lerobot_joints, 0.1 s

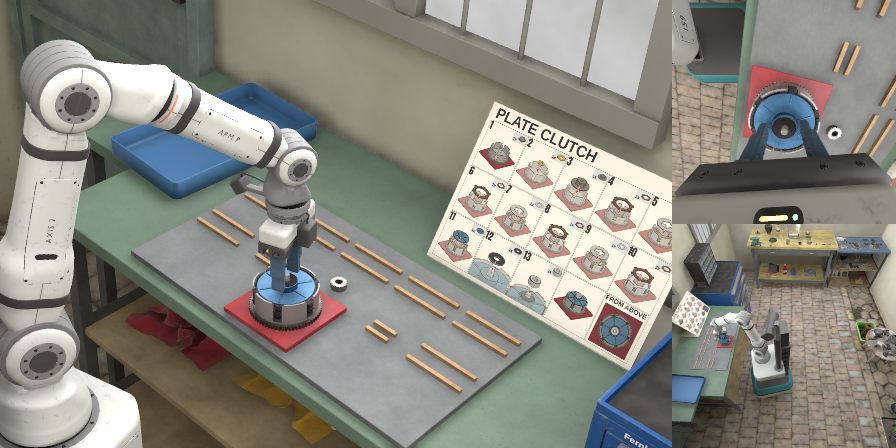R joints 33 8 119 0 54 -128, 405 -223 93, 0 0 -100, 100 9 0, 46. Torso joints 345. Base. Camera -766 -903 1176, 72 37 -59, 48 -87 5
{"j1.pos": 33.0, "j2.pos": 7.7, "j3.pos": 118.8, "j4.pos": 0.0, "j5.pos": 53.6, "j6.pos": -128.0, "grip.pos": 42, "t1.pos": 344.7, "forward.pos": 0.0, "left.pos": 0.0, "turn_left.pos": 0.0}

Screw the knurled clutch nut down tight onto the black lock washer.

{"j1.pos": 32.7, "j2.pos": 7.2, "j3.pos": 115.6, "j4.pos": 0.0, "j5.pos": 57.4, "j6.pos": -130.1, "grip.pos": 36, "t1.pos": 344.7, "forward.pos": -0.2, "left.pos": 0.0, "turn_left.pos": 0.0}
